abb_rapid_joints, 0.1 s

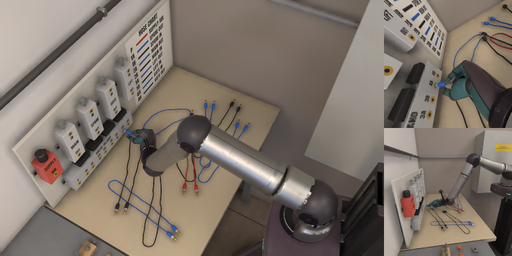R joints 11 75 -4 78 59 -44 62, 701 -271 58, 89 -24 -39, -33 -92 -21, 6, tips 15 31 124, 15 62 125, 7 43 74, -10 40 66, -21 39 60. Torso joints 791. Base. Camera 245 507 1280, 16 -57 -80, -96 -27 0
MoveAbsJ [10.5,74.7,-3.7,77.6,59.1,-44.1,61.9], vmax, fine, tool0;
g_MoveTo 6.1;
Set_thumb [15.0,31.4,124.5];
Set_index [15.3,62.0,125.2];
Set_middle [6.6,43.1,74.3];
Set_ring [-9.9,40.3,66.2];
Set_little [-21.4,39.1,59.8];
Set_torso [791.5];
Set_base [0.0,0.0,0.0];

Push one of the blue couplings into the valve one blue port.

MoveAbsJ [10.5,74.5,-3.7,77.8,59.0,-44.1,62.0], vmax, fine, tool0;
g_MoveTo 0.5;
Set_thumb [15.0,36.4,124.4];
Set_index [16.3,58.0,125.2];
Set_middle [6.6,43.1,74.2];
Set_ring [-10.0,40.3,66.3];
Set_little [-21.2,39.1,59.8];
Set_base [0.3,0.0,0.0];
